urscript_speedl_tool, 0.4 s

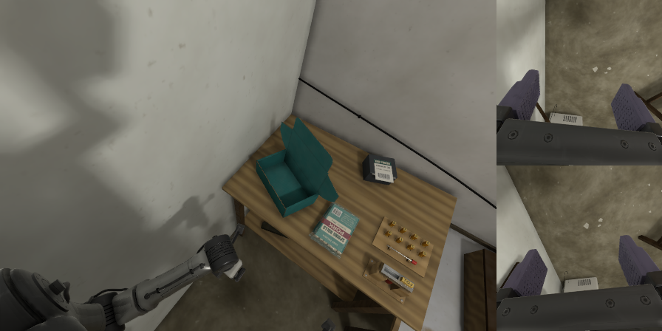R 126 763 -103, 0 100 0, 80 0 -60, 94. L -70 769 119, 0 100 0, 80 0 -60, 94. Base. Head 37 57. Camera 927, 0 84 55, 100 0 0

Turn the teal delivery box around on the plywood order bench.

speedl(in_tool([0.000, 0.000, 0.000, 0.00, 0.00, 0.00]), a=5) # right
rq_move(0) # right
speedl(in_tool([0.000, 0.000, 0.000, 0.00, 0.00, 0.00]), a=5) # left
rq_move(0) # left
set_base([0.032, 0.000, 0.091])
set_head([0.00, 0.00])
